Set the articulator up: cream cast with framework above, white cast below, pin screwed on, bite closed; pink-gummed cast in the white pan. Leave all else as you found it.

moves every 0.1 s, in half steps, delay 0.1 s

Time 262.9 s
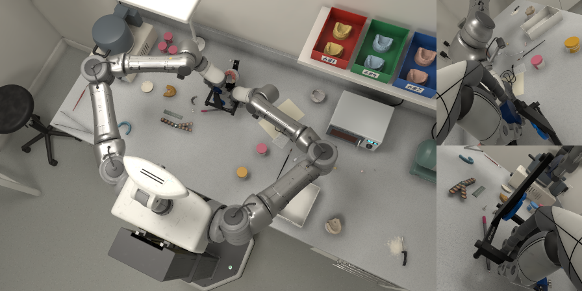C571 R477880419484598508413482545007t517538634i526561636m507563635r489564632e555817336 L459846421500600500411500546017t515470634i516423635m507452568r489454560e353787417

R511496419500502502500t506544475 L510496420t502457480
R511496419t506544475 L511496419498502500500t502457480
R511496419500502500500t506544475r500489495 L511496419498504500500t502457480
R511498419t506544475 L511498419t502457480
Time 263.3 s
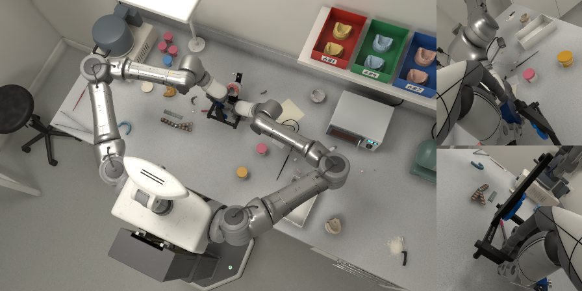C571 R480880403483598509413481546007t517538634i526561636m507563635r489564632e563815323 L462846405500600500411500546017t515470634i516423635m507452568r489454560e354784417

R510502420500502502500t506544475 L510502421500502498500t502457480
R508512424500502502500t506544475 L510510423500504498500t502457480e523500504
R507522430t506544475 L509522430t501457480e527504506
R507534452t506544475 L504534451t501457480
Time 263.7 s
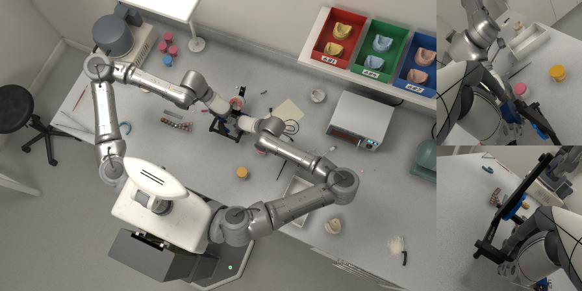C571 R482882387483598509414481547007t517538634i526561636m507562635r489564632e569815310 L464848389500600500412500548017t515470634i516423635m507452568r489454560e357783418

R502542475500502500500t506544475 L502542473t501457480
R499540492t506544475 L498540490t501457480
R498530498t506544475 L498530498t501457480
R498518500t506544475 L496518499t501457480
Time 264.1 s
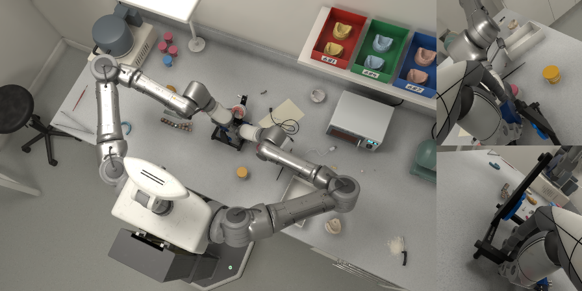C571 R483891382483598508414482548007t517538634i526561636m507563635r489564632e570820304 L465857384500600499412500548017t515470634i516423635m507452568r489454560e360788419

R498510498t506544475 L497510496t501457480
R498506498t506544475 L498504498t501457480
R500504498t506544475 Lt501457480
Rt506544476r500490496 Lt501457480
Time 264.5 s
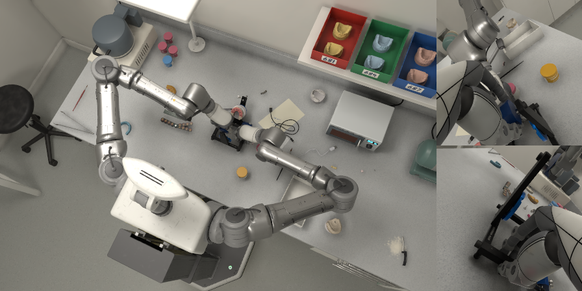C571 R483893382484598509414481548007t517539634i526561636m507563635r489564631e570823305 L464859384500600499412500548017t515470634i516423635m507452568r489454560e360790419

Rt506544476 Lt501457480
Rt506544476 Lt500466487i506538485
Rt506543475 Lt499488497i502514497
Rt506543476 Lt500501500i500499500
Rt506543476
Rt506543476 Li500498500
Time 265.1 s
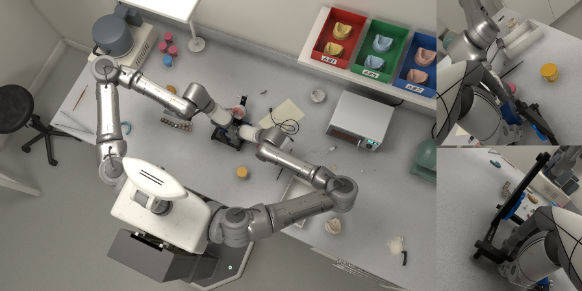C571 R483893382484598509414481548007t517539634i526561636m507563635r490564631e570823305 L464859384500600499412500548019t515473634i516423635m507452568r489454560e360790419

Rt506543476 Lt500499500i500499500
Rt506543476 Lt500501499i500497500
Rt507543476 Lt499507499i500493500m500501504r500501503
Rt507543476 L500500498t498513499i500490500m500501506r500501506
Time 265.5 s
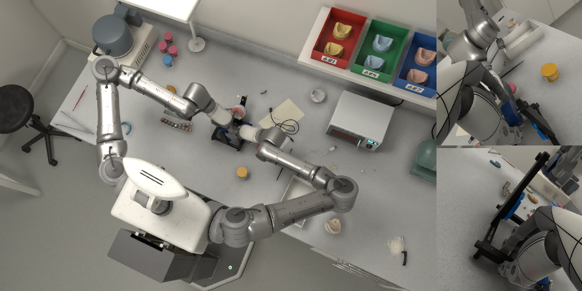C571 R483893382484598509414481548007t517539634i526561636m507563635r490564631e570823305 L465860384500600499412501548022t515474634i516421635m507452568r489454560e361790419

Rt507543476r499490495 Lt498510500i500493500m500500507
Rt507543476 Lt499505501m500500507r500501506
Rt507543476 Lt500500501i500501501m500500506r500501505
Rt507543476 L500496498m500501505r500502505
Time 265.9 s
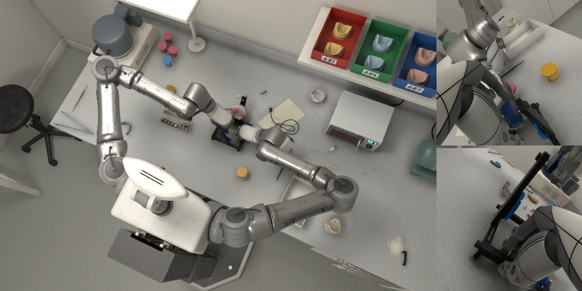C571 R483893382483598509414481548007t517539634i526561636m507563635r489564631e570823305 L465860384500600499413501548037t513485633i516412635m507452575r489455566e361791419

Rt507543476r501491496 L500484498i500503500
Rt507543476 L500468500i500502500
Rt507543476 L503454506
Rt507543476 L509446519
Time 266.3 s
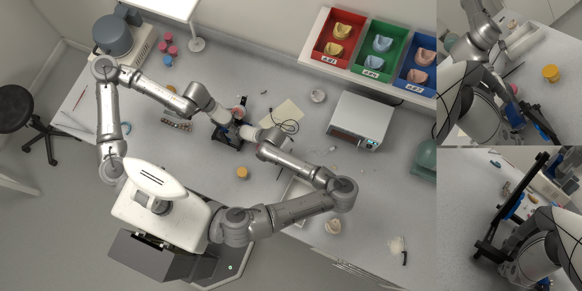C571 R483893382483598509414481548007t517539634i526561636m507563635r489564631e570823305 L465857384500600499412501548034t513484634i516414635m507453580r489457571e360788419

Rt507543476 L523450545
Rt507543476 L532462564e524484500
Rt507543476 L523478545
Rt507543476 L508490515
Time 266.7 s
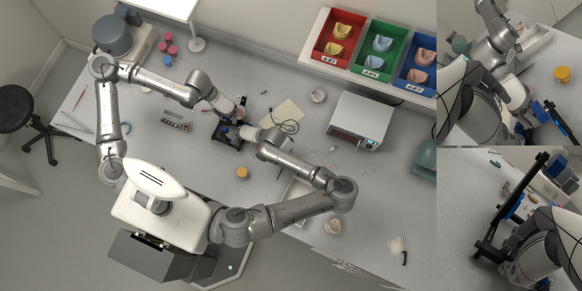C571 R483893382484598509414481548007t517539634i526561636m507563635r490564631e570823305 L469847393500600499413501548034t513484634i516415636m507453580r489457571e362783418

Rt507543476
Rt507543476 L498498498
Rt507543476 L498500498i500499500
Rt507543476 Lt501491501i501489499m500500506r500500501
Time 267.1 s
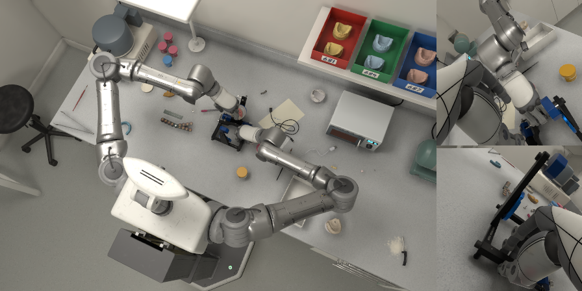C571 R483893382484598509414481548007t517539634i526561636m507563635r490564631e570823305 L471846395500600499413501548034t513484634i516415636m507453580r489457571e363783418

Rt507543476 Lt505467499i503464493m498489534r500501517
Rt507543476 Lt511440489i506448483m497443555r497473551
Rt507543476 Lt515424469i509445472m498395533r493417552
Rt507543476 Lt513441468i510467479m500393496r493394521
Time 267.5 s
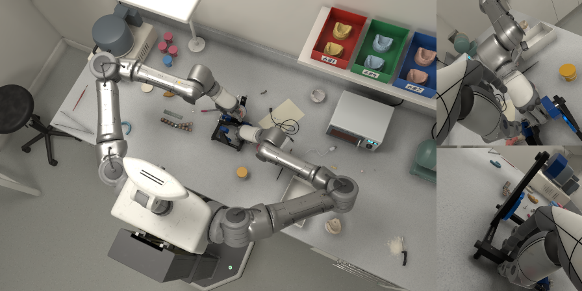C571 R483893382483598509414481548007t517539634i526561636m507563635r490564631e570823305 L470846395500600499412500548027t518456634i519382630m505443615r489457592e363783418

Rt507543476 Lt507469478i507485488r495411483
Rt507543476 Lt502492493i503495495m501487491r499468484
Rt507543476m498486493 Lt500500499i497509508m500507506r500493494
Rt507543476 Lt498512500i490540526m499551522r500521513
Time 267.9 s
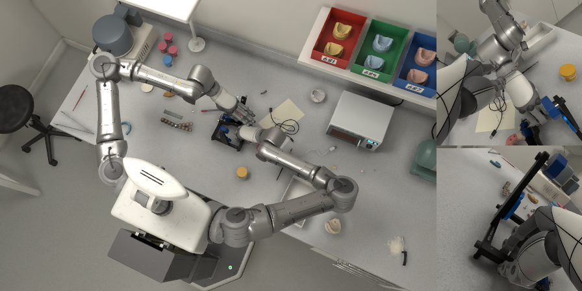C571 R483893382483598509414481548007t517539634i526561636m507563635r490564631e570823305 L471846395500600499413500548040t529399605i528347608m505338614r481349611e363783418

Rt507543476 Lt496530493i490575529m500595499r504573512
Rt507543476 Lt494548485i495584514m502597465r507601477
Rt507543476 Lt495539483i500559502m503563448r507582451
Rt507543476 Li501529497m502520464r504535448
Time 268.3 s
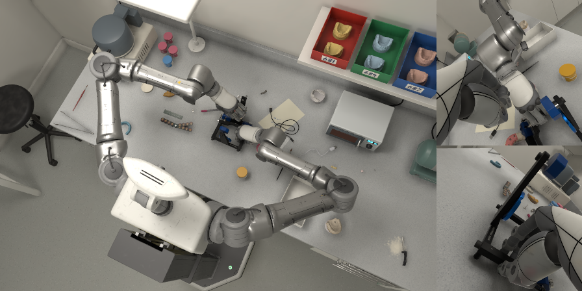C571 R483893382483598509414481548007t517539634i526561636m505563635r490564631e570823305 L470846395500600499412500548000t524430606i517413639m504433621r485421624e363783418

Rt507543476 Lt500506491
Rt507543477 Lt500502497i500502499m500501494
Rt507543477r499491496 L498494502500500498500t500503497i500506498m500500495r500500497
Rt507543477i494471485 L501472520494498489500t500502498i500505499
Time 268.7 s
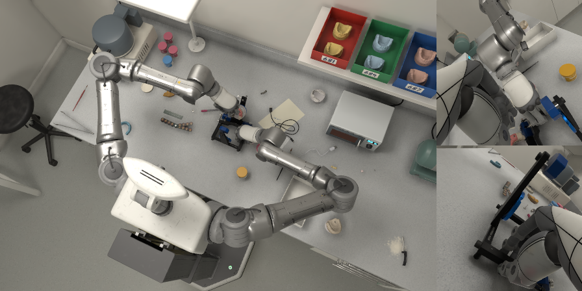C571 R483893382483598509414481548007t517539634i526561636m505563635r490564631e570823305 L470846395500600499412500548000t523450589i518443636m506453584r489456573e363783418

Rt507543477 L505452544488496478500i500505499
Rt507543477 L506462566485496472500i500501500
Rt507543477 L508482578485496472500
Rt507543477 L511502583485496472500
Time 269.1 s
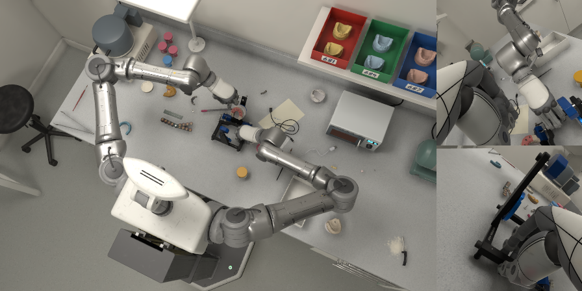C571 R483893382483598509414481548007t517539634i525561636m505563635r488564631e570823305 L472839404514599493413515546000t523452587i519449634m506453580r489457571e357787418

Rt507543477 L511518581485496472500e495578505
Rt507543477e500504500 L509540569485496472500e496586501
Rt506543477 L507558558485494472500
Rt506543477 L505572542488494474500
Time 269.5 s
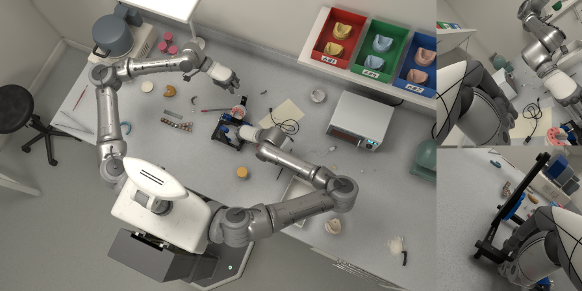C571 R483893382483598509414481547007t517539634i525561636m505563635r488564631e570823305 L475842420534593483417538541000t523452587i519448635m506453580r489457571e355803419

Rt506543477 L503574530490496477500
Rt506543477 L500548514494498485500
Rt506543477
Rt506543477 L500500498
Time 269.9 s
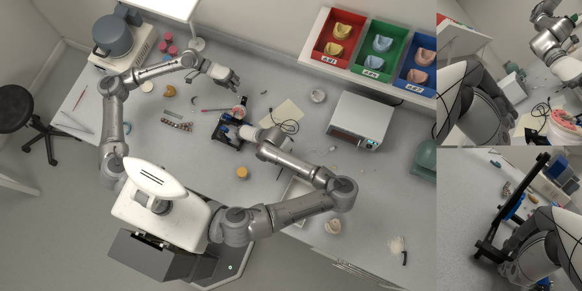C571 R483893382484598509414481548007t517539634i525561636m505563635r488564631e570823305 L477856427549584476423554535000t523452587i519448635m506453580r489457571e354822417

Rt506543477
Rt506543477 L503502495
Rt506543477 L515524479493498497500e512518498
Rt506543477 L527546467487496492500
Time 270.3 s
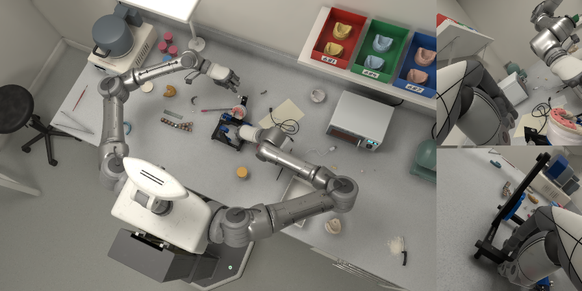C571 R483893382483598509414481548007t517539634i525561636m505563635r488564631e570823305 L477856427549584477423554535000t523452587i519448635m506453580r489457571e354823417

Rt506543477 L528552475487494492500
Rt505543477 L523544492489496494500
Rt505543477 L515530506
Rt505543477 L510520513
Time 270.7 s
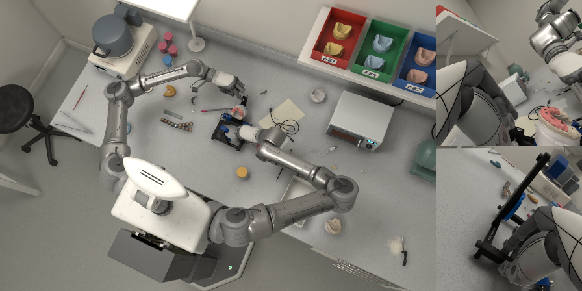C571 R483893382483598509414481548007t517539634i525561636m505563635r488564631e570823305 L482866423554579471425561527000t523452587i519448635m506453580r489457571e358832415

Rt505543477 L508516515
Rt505543477 L509516517
Rt505543477 L509516517
Rt505542477i495470484 L509518517
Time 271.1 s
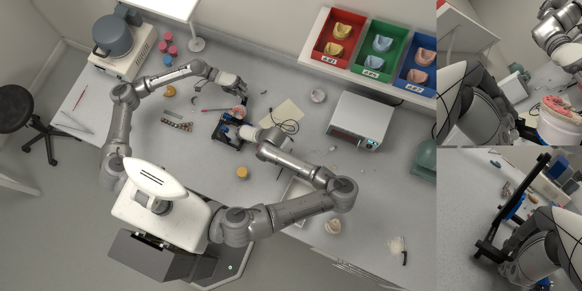C571 R483893382483598509414481548007t517539634i525561636m505563635r488564631e570823305 L485870426554579470426561527000t523452587i519448635m506453580r489457571e362836414

Rt505542477 L508520515
Rt505542477 L506520513e522506499
Rt505542477 L506518511
Rt504542477 L506518511
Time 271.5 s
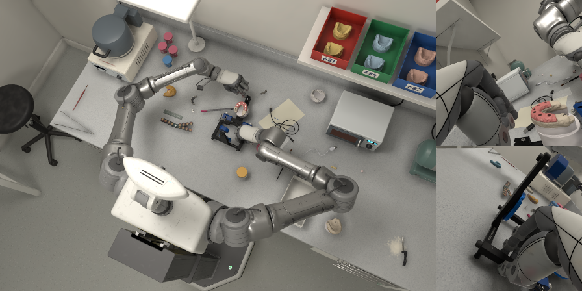C571 R483893382483598509414481548007t517539634i525561636m505563635r488564631e570823305 L486875430554579470426561527000t523452587i518448635m506453580r489457571e366838414

Rt504542477 L506522509
Rt504542477 L506522509
Rt504542477 L504522510
Rt504542477r501492497 L505522507
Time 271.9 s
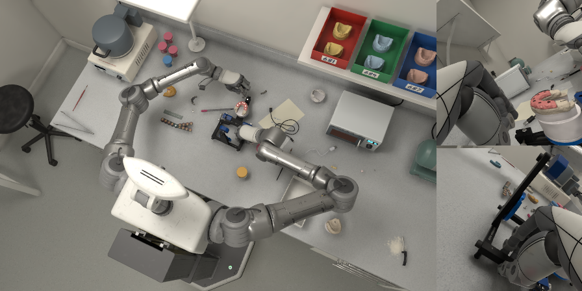C571 R483893382483598509414481548007t517539634i525561636m505563635r488564631e570823305 L488879433554579470426561527000t523452587i518448635m506453580r489457571e370841413

Rt504542477 L503524506
Rt504542477r500492497 L503524504
Rt504542477 L502514502
Rt504542477
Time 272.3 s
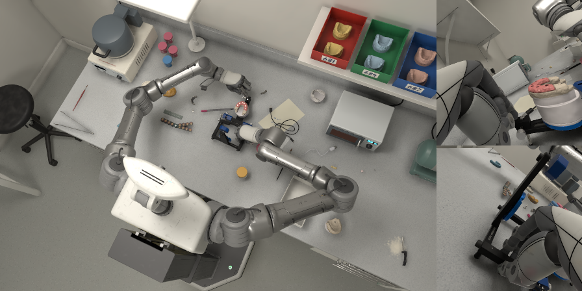C571 R483893382483598509414481548007t517539634i525561636m505563635r489564631e570823305 L489885434554579470426561527000t523452587i518448635m506453580r489457571e373844411

Rt504542477
Rt504542477 L498498498
Rt504542477
Rt503542477 Li500501500
Rt503542477 L498498500
Rt503542477
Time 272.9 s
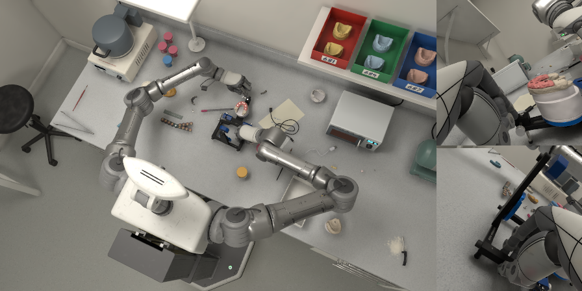C571 R483893382483598509414481548007t517539634i525561636m505563635r488564631e570823305 L489885435554579470426561527000t523452587i519448635m506453580r489457571e374844411

Rt503542477
Rt503542477
Rt503542477
Rt503542478
Rt501523491i497484493m501493496r500496498
Rt500500499i500499500m500499500r500499500
Rt500499500i500501500m500501500r500501500 Li500501500
hold
Rt500501500i500501500m500501500r500501500
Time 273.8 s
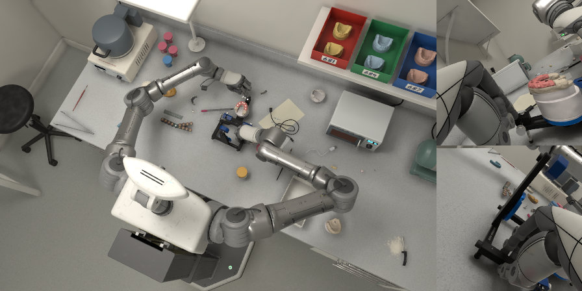C571 R483893382483598509414481548011t516536634i525563637m506564635r488565631e570823305 L489885435554579470426561527000t523452587i519448635m506453580r489457571e374844411

Rt500500499m500501500r500501500
Rt499496499i500504499m499505499r500505500
Rt499492500i500510499m500509500r500508500
Rt498490500i500513498m500512500r500512500 Li500499500
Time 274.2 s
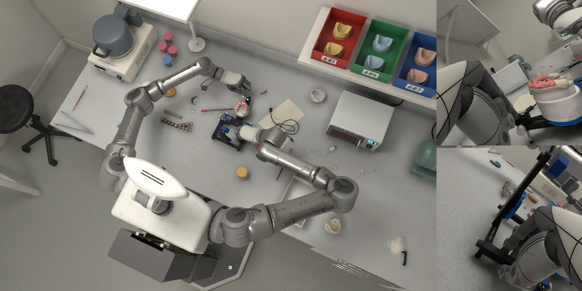C571 R483893382483598509414481548014t516536633i525565636m505566635r488567631e570823304 L489885435554579470426561527000t522452587i519449634m506453580r489457571e374844411

Rt499491501i500510500m501510501r500510500
Rm501505500r500506500
Rt500498500m501500500r500501500
R500484498r500498500 Li499497501
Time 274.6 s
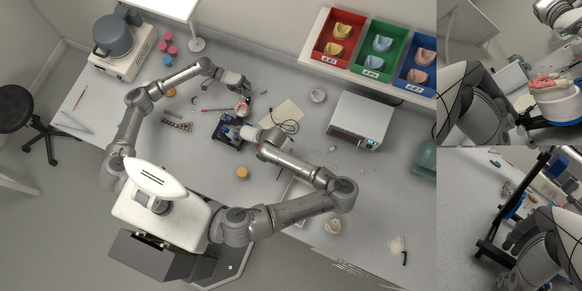C571 R483894382483598509414481548037t514525634i525577635m506578635r488579631e570823304 L489885435554579470426561527000t522453587i519450634m506453580r489457571e374844411

R506460499i500499500
R510442498e508450501
R510438498e510442498
R512438498 Li500498501
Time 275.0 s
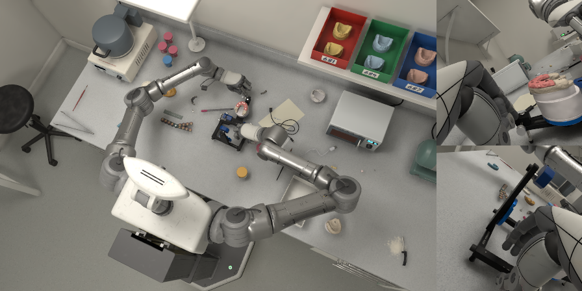C571 R485887382483598509414481548036t514525634i525577636m506577635r488577631e571817303 L489885435554579470426561527000t522453587i519449634m506453580r489457571e374844411

R510436498
R503430508502506498500t499496501i500504500m500504500r500504500
R495416521505516491500t499492500i500508500m500508500r500508500 L498498498
R483426545506524487500t498490500i500511500m500511500r500511500
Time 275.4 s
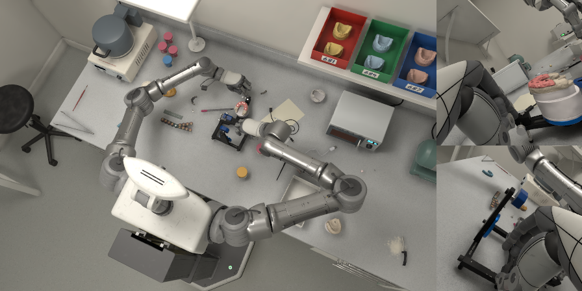C571 R487873383484598510415481549037t514524634i525577636m506577635r488578631e573807302 L489885435554579470426561527000t522452587i519447635m506453580r489457571e374844411

R471456575508530485500t498489500i500511500m500511500r500511500
R465486597508532485500t498489500i500511500m500511500r500511500 Li500501500
R464504603509534482500t498489500i500511500m500511500r500511500
R469522588510532484500t498491500i500509500m500509500r500509500
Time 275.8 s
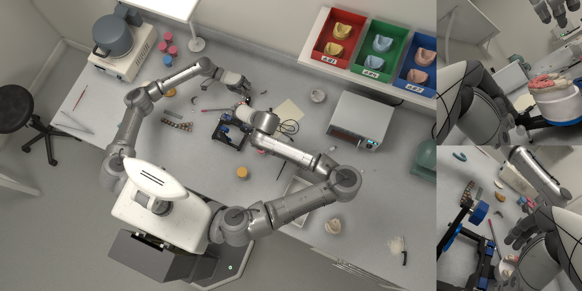C571 R483863397497599516425487565063t512512634i525590636m507591635r488591631e568809314 L489885435554579470426561527000t522452587i519447635m506453580r489457571e374844411

R477540560508528487500 Li500501500
R487540530507518491500
R493524509505508495500
R498508500
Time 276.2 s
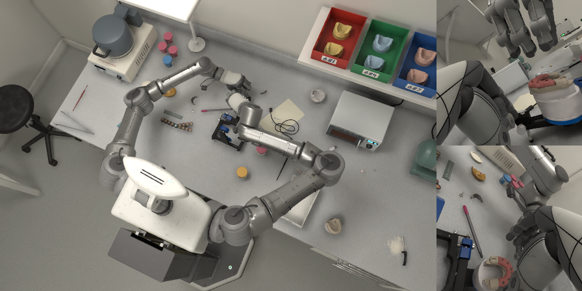C571 R479869411510598520438491578080t511503634i525599636m507599635r488600631e560821327 L489885435554579470426561527000t522452587i519448635m506453580r489457571e374844411

Li500501500
R498500498 Li500502499
hold
hold
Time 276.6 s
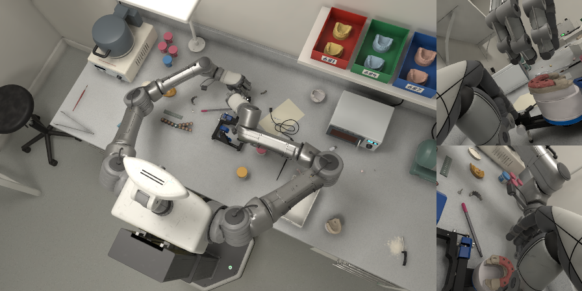C571 R479870412511597521439490578081t511503634i525599636m507599635r488600631e559823327 L489885435554579470426561527000t522452587i519449634m506453580r489457571e374844411

hold
hold
R498500500 Li499498501
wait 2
Li499498501
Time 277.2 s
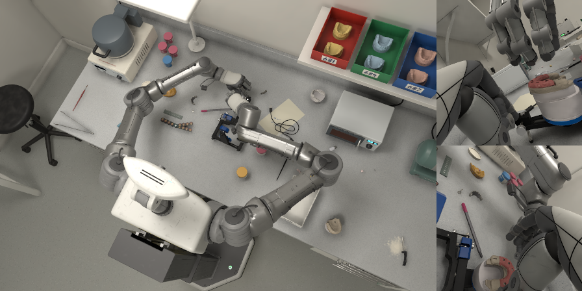C571 R479870412511597521439490578081t511503634i525599636m507599635r488600631e559823327 L489885435554579470426561527000t522453587i519450634m506453580r489457571e374844411

Li499498501
R500506500 Li499498501
R503536506
R508568513498500500500
R508572515
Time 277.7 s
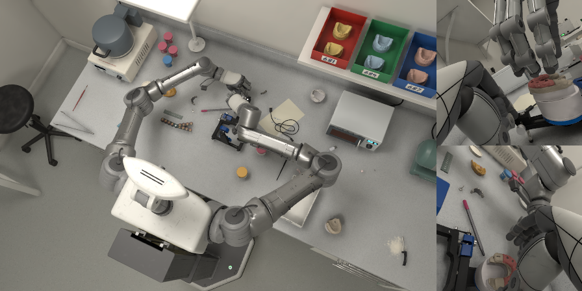C571 R479875413510597520439490578081t511503634i525599636m507599635r488600631e558825327 L489885435554579470426561527000t522452587i518448635m506453580r489457571e374844411

R506558511
R503542506
R503528504e494514501
R502514502
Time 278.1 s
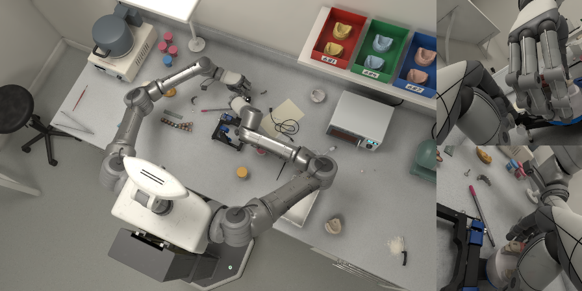C571 R481887416510597520439491578081t511503634i525599636m507599635r488600631e556833327 L489885435554579470426561527000t522452587i518447635m506453580r489457571e374844411

R500504498
hold
Rm500498500r500498500
Rt501503500i500497500m500495500r500495500
Rr500495500 Li500501500
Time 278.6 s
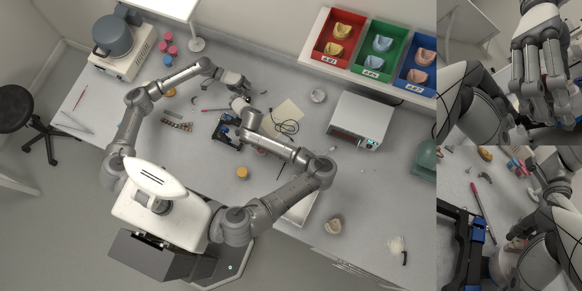C571 R481888416510597520439491578081t511503634i525599636m507599635r488600631e556834326 L489885435554579470426561527000t522452587i518447635m506453580r489457571e374844411

Ri500496500m500495500r500495500
Rt501503500i500496500m500495500r500495500 Li500502499
Rt501504500m500495500r500495500
Ri500496500m500495500r500495500
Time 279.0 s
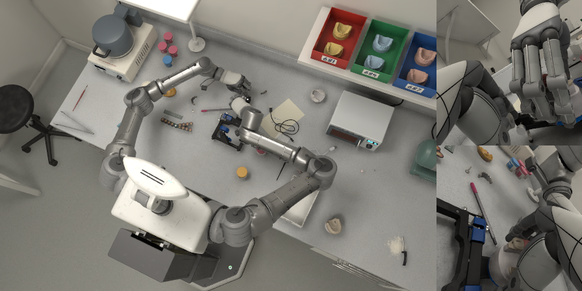C571 R481888416510597520439491578072t511506634i525595636m507593635r488593631e556834326 L489885435554579470426561527000t522452587i519449634m506453580r489457571e374844411

Rt501504500i500496500m500495500r500495500
Rt501504500i500496500m500500499r500495500
Rt501504500i500496500m500501500r500495500 Li499498501
Rt501504500i500496500m500501500r500495500
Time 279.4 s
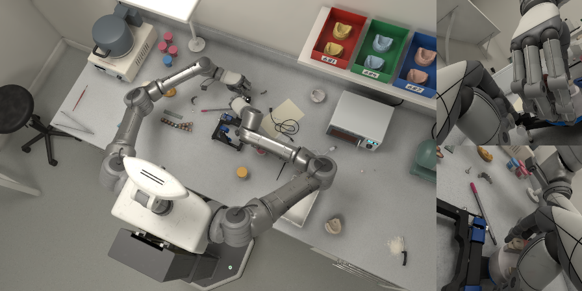C571 R481888416510597520439491578063t512510634i525590636m506590635r488587631e556834327 L489885435554579470426561527000t522453587i519451634m506453580r489457571e374844411

Rt501504500i500495500r501500500
Rt501504500i500495500 Li499498501
Rt500499500i500495500
Rt500499500i500498500 Li499498501
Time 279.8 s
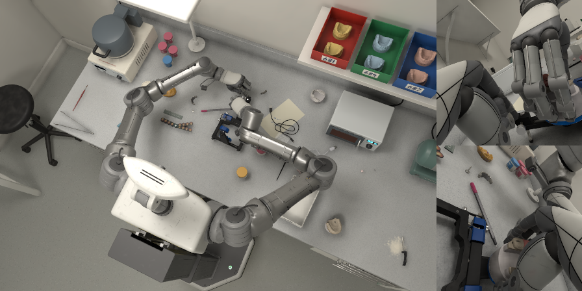C571 R481888416510597520439491578059t512513634i525585636m507591635r489586631e556834326 L489885435554579470426561527000t522453587i519449634m506453580r489457571e374844411

Rt501518498i499490498m500495499r500498500
Rt503537492i498480496m500489498r500495499
Rt505550484i498472493m500485497r500492499
Rt505548484i498473493
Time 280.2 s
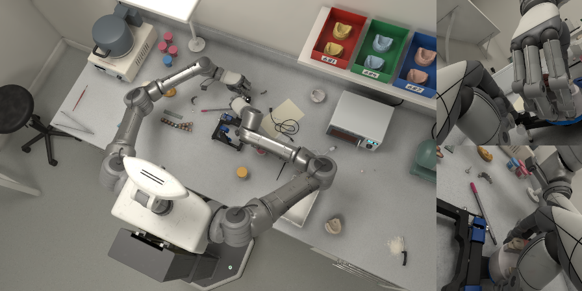C571 R481889416510597520439491578054t513516634i525583635m507589635r489586631e556834326 L489885435554579470426561527000t522452587i519448635m506453580r489457571e374844411

Rt505549483i498470492m500483497r500492499
Rt505549483
Rt505549483
Rt505549482i496472492
Rt505549482
Rt505549482
R500496500t505549482
Rt505549482
Rt505549482
Rt505549482
Rt505549482
Rt505549482 Li500499500
R498494500t505549482
R498488498t505549482
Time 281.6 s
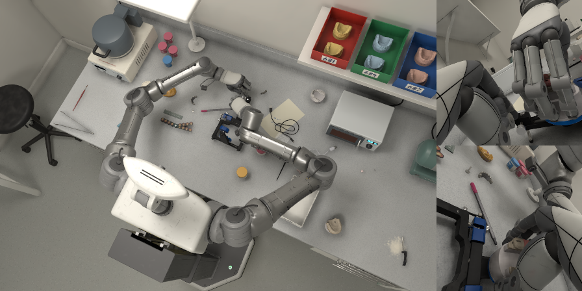C571 R481889416510597520439491578053t513516634i526581635m507589635r489585631e556834327 L489885435554579470426561527000t522452587i519448634m506453580r489457571e374844411

R498484498t505549482r501492499 Li499497501
R497480496t505549482
R497478494t505549482
R495478495t505549483
